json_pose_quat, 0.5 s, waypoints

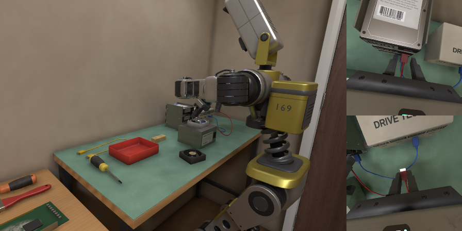R 414 -324 935, 16 2 -99, 7 -100 -1, 17. L 472 -158 911, 55 4 -83, 7 -100 -1, 34. Base. Camera -234 774 1184, 67 -70 -23, -71 -70 5
{"right": {"position": [0.414, -0.324, 0.935], "rotation": [0.006, -0.996, -0.033, -0.079], "gripper": 0.017}, "left": {"position": [0.472, -0.158, 0.911], "rotation": [0.013, -0.957, -0.031, -0.287], "gripper": 0.034}, "base": [0.000, 0.000, 0.000]}

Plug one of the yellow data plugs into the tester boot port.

{"right": {"position": [0.414, -0.322, 0.934], "gripper": 0.000}, "left": {"position": [0.464, -0.150, 0.940], "rotation": [0.009, -0.957, -0.032, -0.287]}}
